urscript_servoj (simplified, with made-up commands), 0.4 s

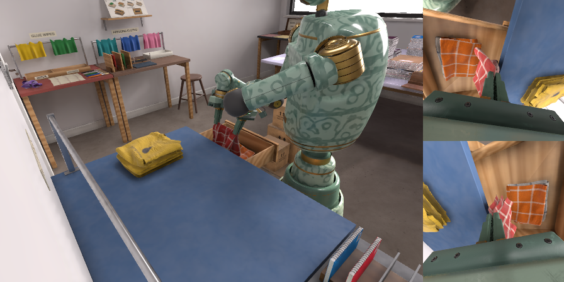R joints 20 4 -12 111 149 137 16, 451 -141 836, 18 27 -95, -70 -64 -32, 2. L joints 75 0 -105 105 86 -119 101, 355 -41 833, 37 11 -92, 69 63 35, 3. Torso joints 323. Base. Camera 351 984 1376, 10 -86 -50, -99 -9 -4
right: servoj([0.3463, 0.0720, -0.2048, 1.9433, 2.5964, 2.3888, 0.2706])
right: rq_move(250)
left: servoj([1.3027, -0.0008, -1.8301, 1.8405, 1.4971, -2.0713, 1.7659])
left: rq_move(248)
set_torso([0.323])
set_base([0.000, 0.000, 0.0000])

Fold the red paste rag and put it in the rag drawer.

right: servoj([0.2982, -0.0818, -0.0996, 1.8616, 2.5591, 2.2230, 0.1992])
right: rq_move(255)
left: servoj([1.2493, 0.0167, -1.8677, 1.7908, 1.3984, -2.0547, 1.7279])
left: rq_move(255)
